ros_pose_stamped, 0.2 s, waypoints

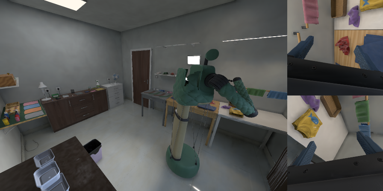R 770 232 508, 68 41 -62, 53 32 79, 101. L 672 395 509, 67 40 -62, -53 -32 -78, 101. Base. Camera -648 -1201 887, -2 94 -34, 100 2 0
right_pose: {position: {x: 0.7699, y: 0.2321, z: 0.5083}, orientation: {x: 0.443, y: 0.782, z: 0.382, w: 0.215}}
right_gripper: {position: 0.1006}
left_pose: {position: {x: 0.6720, y: 0.3950, z: 0.5088}, orientation: {x: -0.783, y: 0.443, z: -0.215, w: 0.379}}
left_gripper: {position: 0.1008}
base: {forward: 0.0000, left: 0.0000, turn_left: 0.000}

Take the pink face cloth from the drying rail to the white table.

right_pose: {position: {x: 0.7692, y: 0.2329, z: 0.5086}, orientation: {x: 0.442, y: 0.782, z: 0.382, w: 0.216}}
left_pose: {position: {x: 0.6714, y: 0.3957, z: 0.5089}, orientation: {x: -0.783, y: 0.443, z: -0.215, w: 0.379}}
base: {forward: 0.0153, left: -0.0042, turn_left: 0.004}
